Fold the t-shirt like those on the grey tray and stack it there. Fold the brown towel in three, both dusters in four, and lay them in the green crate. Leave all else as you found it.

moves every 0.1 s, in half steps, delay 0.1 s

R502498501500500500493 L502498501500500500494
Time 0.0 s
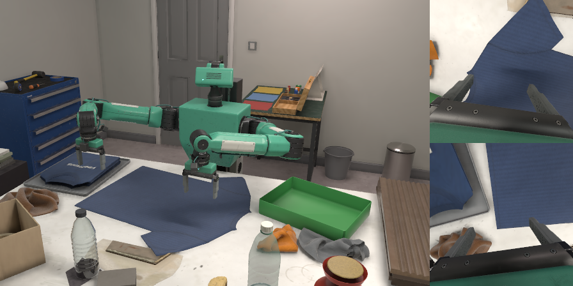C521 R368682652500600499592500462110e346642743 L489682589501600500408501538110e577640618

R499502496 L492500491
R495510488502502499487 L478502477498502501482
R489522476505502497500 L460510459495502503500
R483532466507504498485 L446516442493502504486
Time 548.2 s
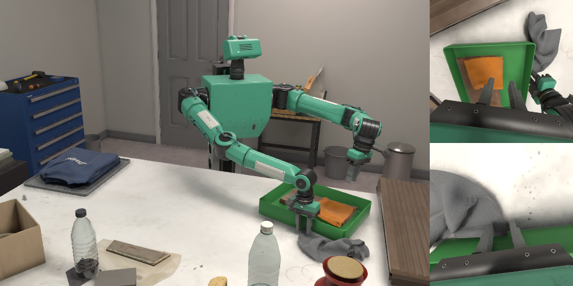C521 R591717585506600496422507562032e514651645 L635672601482598498424485436029e662634693

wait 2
R495500503
R495502503
R497504503
R497506503
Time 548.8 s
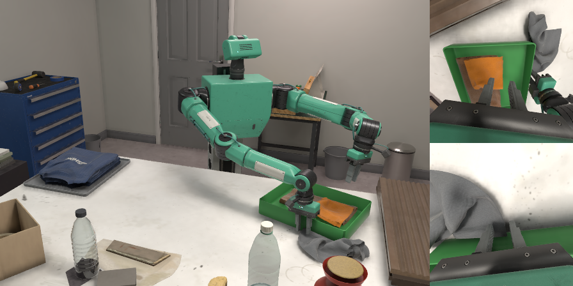C521 R591718585506600496422507562032e514651645 L635672601482598498424485436029e662634693

R497506503
R497504503
R497504503
R497504503
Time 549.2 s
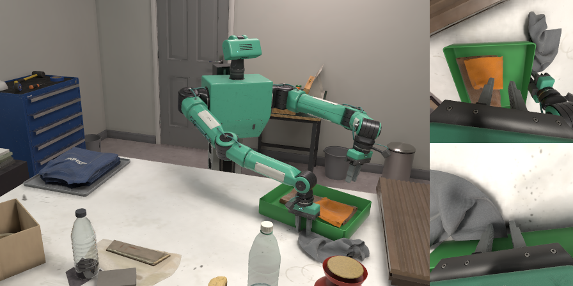C521 R591719585506600496422507562032e515652646 L635672601482598498424485436029e662634693

R497504503
R497504503500500500494
R497502503
R500498500500500500489
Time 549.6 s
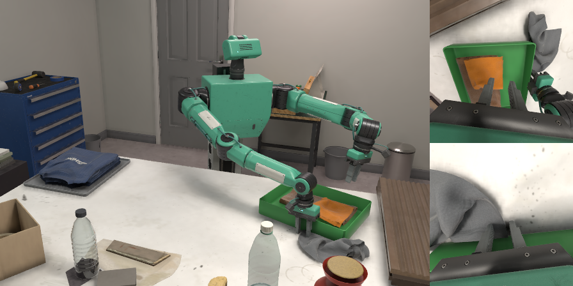C521 R591721585506600497422507562026e517652647 L635672601482598498424485436029e662634693

R502498499
R502498501500500500493
R501502502
R500502500498500499495
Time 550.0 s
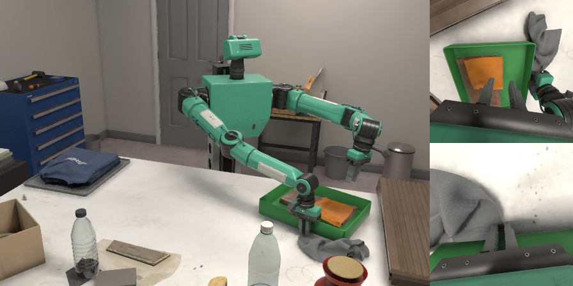C521 R592721584505600497421506562013e522650649 L635672601482598498424485436029e662634693

R500502500
R499504502
hold
hold
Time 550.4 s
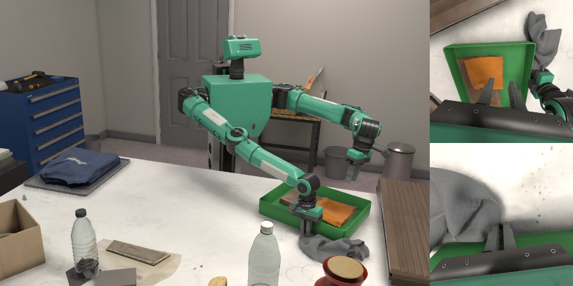C521 R594721583505600496421507561009e528648653 L635672601482598498424485436029e662634693

hold
hold
hold
R491504508
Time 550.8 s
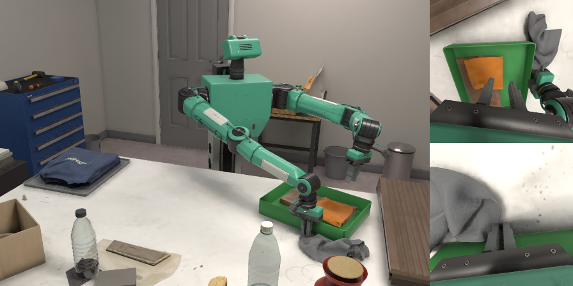C521 R594721583506600496421507561009e528648653 L635672601482598498424485436029e662634693

hold
R489504507500500500495
hold
hold
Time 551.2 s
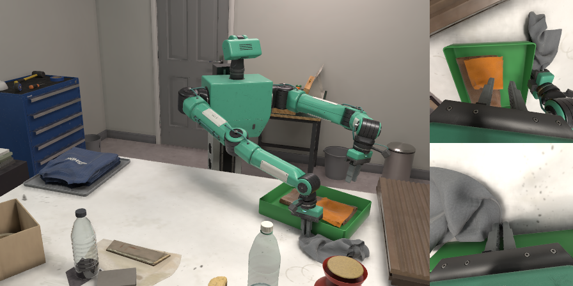C521 R593721583506600496421507561005e525649651 L635672601482598498424485436029e662634693

hold
R491506510502502501500
hold
hold
R485492508
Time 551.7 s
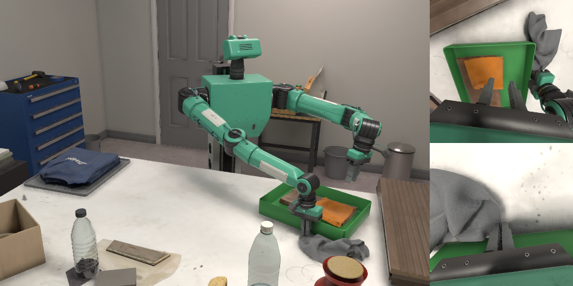C521 R593721583506600496422507562005e524649650 L635672601482598498424485436029e662634693

R474478509500498500500
R461464505500492500500
R451458502500484500500
R449460497500476500500
